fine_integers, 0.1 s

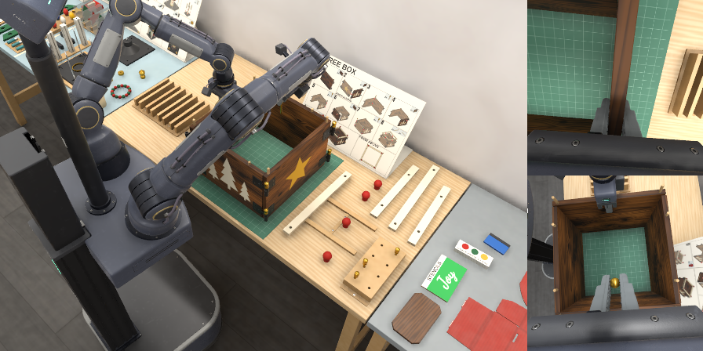R 536 -169 365, -6 42 -91, 99 13 0, 13. L 497 63 183, 0 0 -100, -14 99 0, 15. Base. Camera -237 -948 1313, 43 48 -77, 75 -66 1
53636,-16882,36497,-18362,-20934,-4058,1256,49704,6307,18335,-2142,31299,-46,1490,0,0,0

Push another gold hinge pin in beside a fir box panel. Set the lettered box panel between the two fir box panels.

53627,-16887,36509,-18364,-20938,-4056,0,49799,6055,18487,-2143,31294,-46,23,15,-13,-2
